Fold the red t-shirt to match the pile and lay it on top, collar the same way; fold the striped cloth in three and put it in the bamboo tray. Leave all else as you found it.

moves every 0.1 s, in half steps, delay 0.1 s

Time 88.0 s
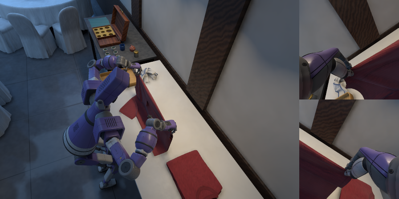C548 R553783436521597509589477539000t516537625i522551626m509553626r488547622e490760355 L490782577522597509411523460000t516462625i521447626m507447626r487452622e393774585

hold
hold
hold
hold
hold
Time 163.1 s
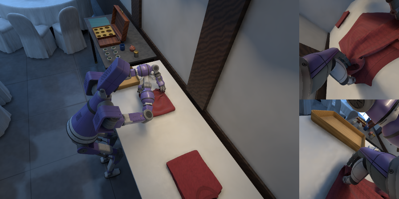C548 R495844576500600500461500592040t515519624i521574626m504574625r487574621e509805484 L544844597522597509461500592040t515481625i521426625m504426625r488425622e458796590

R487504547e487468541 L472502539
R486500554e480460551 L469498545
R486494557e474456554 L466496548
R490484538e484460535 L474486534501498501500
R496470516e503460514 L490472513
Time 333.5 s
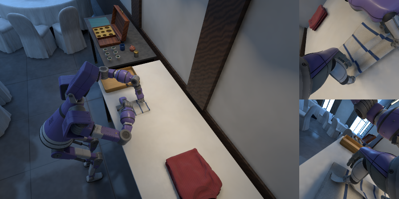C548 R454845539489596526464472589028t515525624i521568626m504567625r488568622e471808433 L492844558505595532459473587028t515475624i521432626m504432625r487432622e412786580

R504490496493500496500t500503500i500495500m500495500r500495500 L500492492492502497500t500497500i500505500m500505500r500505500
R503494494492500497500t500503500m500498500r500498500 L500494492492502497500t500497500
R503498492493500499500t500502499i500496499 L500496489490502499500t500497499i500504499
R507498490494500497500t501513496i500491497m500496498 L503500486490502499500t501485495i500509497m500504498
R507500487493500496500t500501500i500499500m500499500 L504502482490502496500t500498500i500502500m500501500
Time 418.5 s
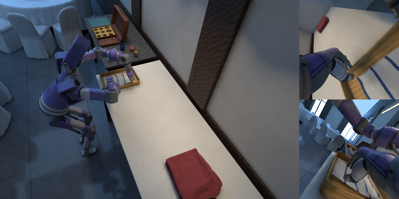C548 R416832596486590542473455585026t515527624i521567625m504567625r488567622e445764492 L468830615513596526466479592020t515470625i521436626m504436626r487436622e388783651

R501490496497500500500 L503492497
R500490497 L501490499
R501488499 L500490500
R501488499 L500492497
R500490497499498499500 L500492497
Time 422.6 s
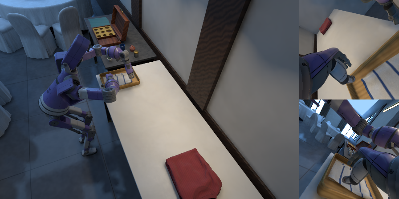C548 R419821590491591539473460587060t515510625i521584625m504584625r488582622e442755486 L465817613513596525463481591051t515486625i521420626m504420626r487420622e387777652

R513482476500502494500t500482500i500517500m500518500r500520500 L480458497496496499500t500518500i500482500m500482500r500482500
R513482476499504496500t500482499i500515500m500518500r500520499 L476460498497494500500t500519500i500482500m500482500r500482500
R513482473499506496500t500486498i500510499m500513499r500513499 L473460498496494499500t500518498i500484498m500483499r500483500
R514482472500504494500i500507499m500508500r500508499 L472462500496496499500i500490498m500488499r500490500
R517480469501504493500m500503500r500504500 L470466501496496499500r500493500
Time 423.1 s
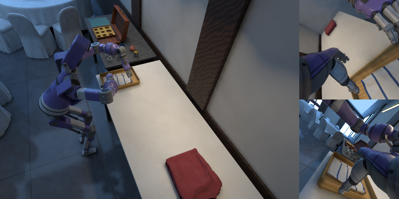C548 R422816584496592539474461588096t515489623i521601626m504605625r488605621e438751477 L459807612513597522459485590096t515510624i521398625m504396625r487396622e382773657

R516480468499506493500t500499500 L469472500496494499500
R516482468499506493500i500503499 L465478501497490497500
R517484466499504493500 L462480504499488496500
R517486463499506493500 L460482506499488496500
R519486462500508492500e469500457 L459484507499486496500
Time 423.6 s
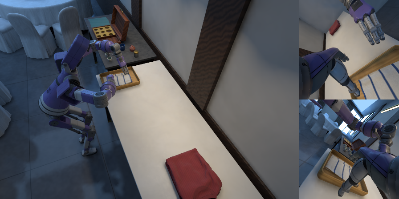C548 R428811573506592539477463590096t515488623i521605624m504606625r487607622e430748466 L448800613515597521449489585096t515512623i521398625m504394625r487393622e373772663

R517486463500508492500e469508455 L455486508500486494500e457488525
R520486463499510493500e469512457 L453486510500486494500
R517486463499510493500e468516456 L452484514499486496500
R517490463499510493500e469526457 L450486515499486496500
R517490463499510493500e469534457 L449488517500488494500
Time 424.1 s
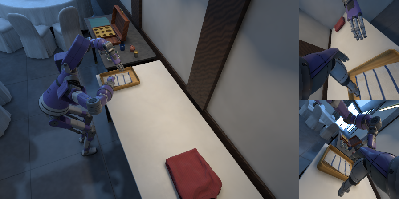C548 R433808563516591538482465592096t515488623i521605624m504606625r487607622e422753453 L435796617517596523438493578096t515512623i521398625m504394625r487393622e360770669

R517488463499508493500e469542460 L448490518499488496500
R517490463499508493500e469548463 L448492521499488496500
R516492465499508493500e469546466 L449492520499488496500
R517492466499508493500e469540469 L450494518500488497500
R516494468499508493500e470540473 L450496521500488497500
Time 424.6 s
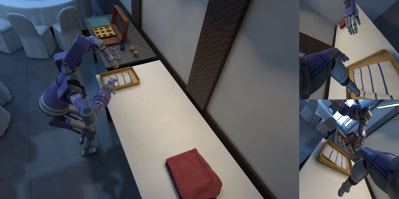C548 R438805554524590536487467593096t515488623i521605624m504606625r487607622e413765443 L422795622519595524430496571096t515512623i521398625m504394625r487393622e344769674

R514494469500508494500 L452496522499490496500
R513496470500508494500 L453496521499490496500
R513496470500508494500 L455498520500490497500
R513496473499506496500 L458500520500492497500
R511498477499506496500e480516489 L460500520500492497500
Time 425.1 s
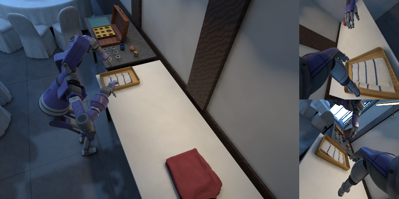C548 R442804545531589534492467594096t515488623i521605624m504606625r487607622e405774438 L409794628521594526423500564096t515512623i521398625m504394625r487393622e326770674

R509500480499506496500e482512490 L467498515500494497500
R504500487e490506493 L483500508500496500500
Re497502497
hold
hold
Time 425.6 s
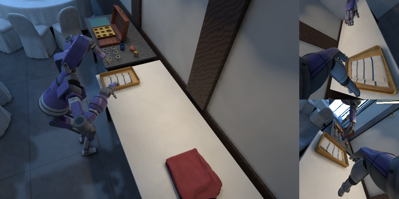C548 R443804543534588532494468595096t515488623i521605624m504606625r487607622e402776436 L405794630521594526421500561096t515512623i521398625m504394625r487393622e319770674

hold
hold
L500500500
hold
hold
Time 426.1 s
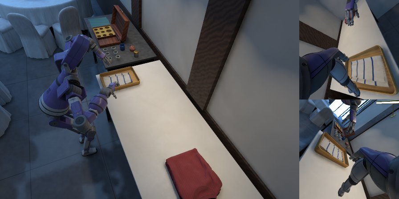C548 R443804543534588532494468595096t515488623i521605624m504606625r487607622e402776437 L405794630521594526421500561096t515512623i521398625m504394625r487393622e320770674

hold
hold
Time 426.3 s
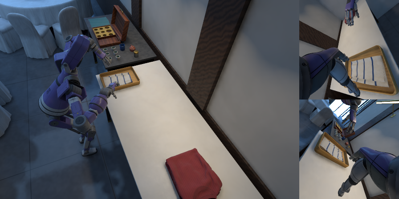C548 R443804543534588532494468595096t515488623i521605624m504606625r487607622e402776437 L405794630521594526421500561096t515512623i521398625m504394625r487393622e320770674

hold
hold
hold
hold
hold
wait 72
done
